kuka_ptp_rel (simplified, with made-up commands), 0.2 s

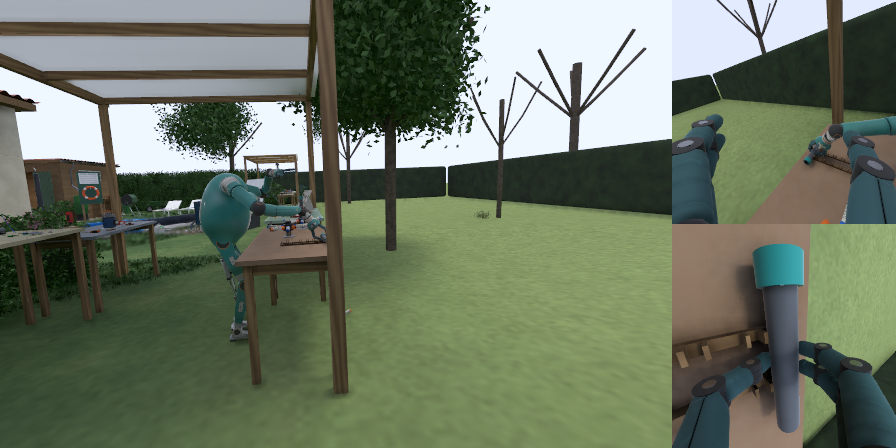R joints 39 55 -31 77 43 -54 32, 611 -436 797, 58 -9 -81, 80 -11 59, 25, tips 0 -21 145, 12 21 147, -12 21 147. L joints 60 54 -19 131 -118 46 -76, 449 19 1262, 54 -84 -7, -82 -51 -25, 126, tips 0 75 145, 12 -74 147, -12 -74 147. Torso joints 481. Base. Camera 112 -2589 1172, 26 96 -13, 96 -27 -4

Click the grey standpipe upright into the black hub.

R: PTP_REL {A1 0.12, A2 1.69, A3 1.45, A4 3.26, A5 2.13, A6 -2.44, A7 0.68}
R: GRIP(9.5)
R: SET_thumb({thumb_x 0.0, thumb_y 1.0, thumb_z 0.4})
R: SET_index({index_x 0.0, index_y -2.1, index_z -0.1})
R: SET_middle({middle_x 0.0, middle_y -2.2, middle_z -0.1})
